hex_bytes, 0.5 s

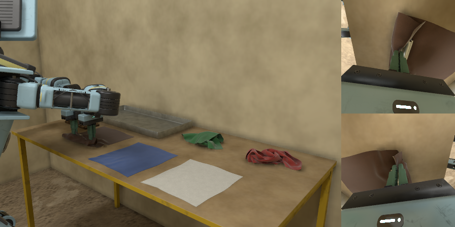R -380 519 1495, 1 100 0, -65 1 -76, 5. L -488 517 1571, 0 100 -1, 65 1 76, 2. Base. Camera 1366, 0 26 97, 100 -1 0

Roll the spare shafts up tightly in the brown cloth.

8017EA7DB800800800966800800800800800800FFF800800800
